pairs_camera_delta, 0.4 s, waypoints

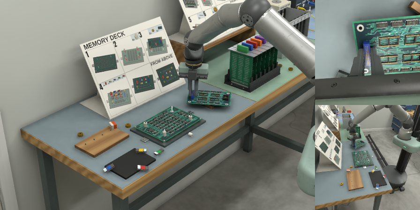R 140 -48 2073, 2 88 48, 98 7 -16, 10. Base. Camera 1004, -2 -88 -48

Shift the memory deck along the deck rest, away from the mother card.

position x=-1 y=+7 z=+4 rotation rx=-0.5 ry=+0.0 rz=+0.0 grip=-10 | base forward=+0 left=+0 turn_left=+0.0
